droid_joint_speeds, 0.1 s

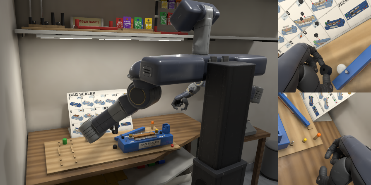R joints 80 74 -88 98 84 -58 -18, 485 -316 180, 1 0 -100, 85 53 1, 10, tips 17 30 107, 18 65 108, 7 44 74, -10 40 66, -22 39 60. L joints 31 51 -81 80 21 -67 54, 584 109 66, 0 0 -100, -100 -4 0, 10, tips 18 -29 107, 18 -64 108, 7 -44 66, -10 -40 58, -21 -40 53. Torso joints 648. Base. Camera -609 642 657, 83 -49 -25, -50 -86 3

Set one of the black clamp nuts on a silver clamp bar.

[0.00, 0.01, 0.00, 0.00, 0.00, 0.00, 0.01, 0.90, 0.000, 0.000, 0.000, 0.000, 0.000, 0.000, 0.000, 0.000, 0.000, 0.000, 0.000, 0.000, 0.000, 0.000, 0.000, -0.51, -0.07, 0.10, 0.38, -0.38, -0.91, 0.89, 1.00, 0.000, 0.000, 0.000, 0.000, 0.000, 0.000, 0.000, 0.000, -0.013, 0.000, 0.000, 0.000, 0.000, 0.000, 0.000, -0.002, 0.000, 0.000, 0.00]
